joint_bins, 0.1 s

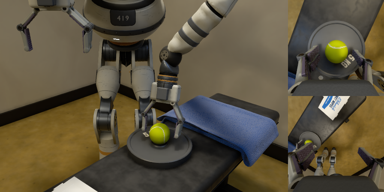R joints 152 23 54 89 -58 -72 51, 481 -128 787, 0 0 -100, 0 -100 0, 120. L joints 122 20 31 118 -153 -43 113, 373 124 507, 32 -12 -94, -37 -93 0, 95. Torso joints 326. Camera 1069 48 938, -91 3 -41, 3 100 1

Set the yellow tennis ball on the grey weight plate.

128 128 128 128 128 128 128 255 140 130 127 140 133 126 128 208 128
